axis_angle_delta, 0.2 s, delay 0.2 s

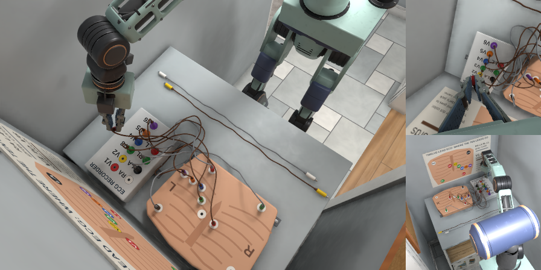R 720 -226 186, 24 -15 -96, -55 80 -26, 10. Base. Camera 800 171 828, -28 -28 -92, -61 79 -5

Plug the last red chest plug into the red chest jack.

position: 4.5 1.1 -2.7; rotation: 0.62 -0.57 -0.54 18.4; gripper: 0.0
base: 0.0 0.0 0.0
